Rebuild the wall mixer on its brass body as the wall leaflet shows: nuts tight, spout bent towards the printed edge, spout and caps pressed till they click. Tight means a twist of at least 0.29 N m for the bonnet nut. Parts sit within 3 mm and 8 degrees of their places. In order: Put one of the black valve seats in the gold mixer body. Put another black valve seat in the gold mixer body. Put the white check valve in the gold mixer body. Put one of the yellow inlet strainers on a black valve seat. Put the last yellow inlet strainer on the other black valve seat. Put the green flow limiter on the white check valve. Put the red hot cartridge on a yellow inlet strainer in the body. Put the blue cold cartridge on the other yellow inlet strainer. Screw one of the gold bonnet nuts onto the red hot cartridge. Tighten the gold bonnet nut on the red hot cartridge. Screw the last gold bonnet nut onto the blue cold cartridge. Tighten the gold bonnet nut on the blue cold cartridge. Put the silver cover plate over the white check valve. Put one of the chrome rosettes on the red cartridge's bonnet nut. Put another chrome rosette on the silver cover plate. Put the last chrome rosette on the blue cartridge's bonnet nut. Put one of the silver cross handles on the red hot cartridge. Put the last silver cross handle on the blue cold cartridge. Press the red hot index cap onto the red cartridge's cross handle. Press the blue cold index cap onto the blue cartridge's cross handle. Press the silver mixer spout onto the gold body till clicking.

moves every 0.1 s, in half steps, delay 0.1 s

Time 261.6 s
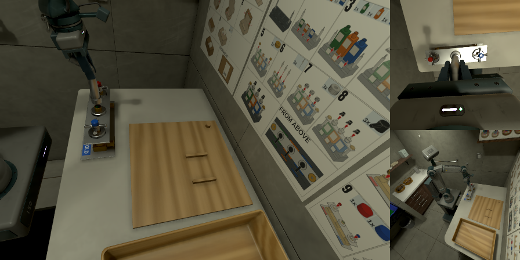C544 R440588377519598506527501404024e374507309

R500518502
R500512498
R500510498
hold
hold
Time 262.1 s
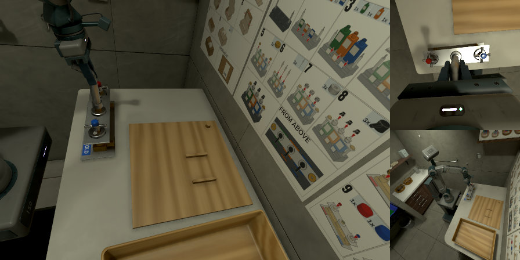C544 R440593377519598505526500403024e375507310

hold
R500508500
R500516500
R502520500
R502520500
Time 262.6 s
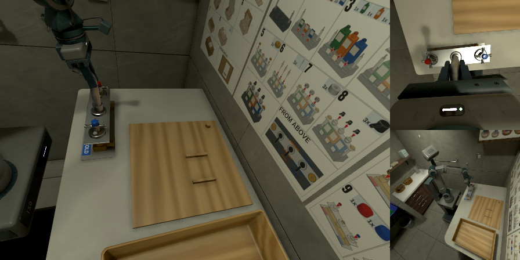C544 R440595377519598505526500403024e376507311

R502520502
R502528502
R504528502
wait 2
R504520502
R502512502
